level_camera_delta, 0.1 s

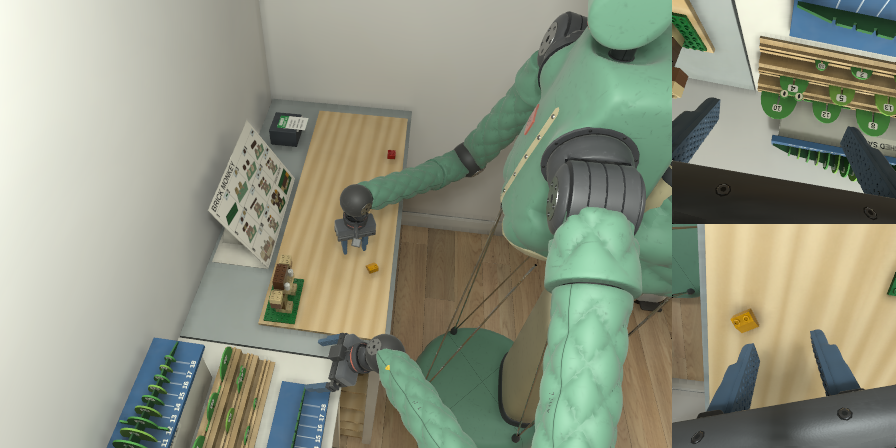R 45 1194 909, 0 100 0, -97 0 -23, 48. L -55 1161 526, -74 64 18, -24 0 -97, 110. Base. Camera 2112, -1 77 64, 100 1 0

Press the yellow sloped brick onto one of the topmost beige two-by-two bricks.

R539537517500492500500 L500500500 B500500500
